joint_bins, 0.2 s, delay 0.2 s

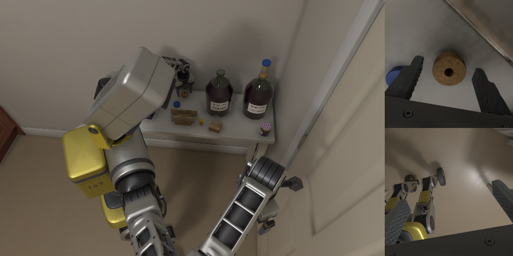R joints 2 120 23 112 -52 99 -149, 313 -344 512, 0 0 -100, 0 -100 0, 110. L joints 61 52 -105 37 -69 54 -111, 439 540 35, 0 0 -100, 100 -2 0, 66. Torso joints 475. Camera 94 -516 1221, 20 55 -81, 93 -37 -2

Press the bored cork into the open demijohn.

128 128 128 128 128 128 128 255 128 128 128 128 128 128 128 19 128
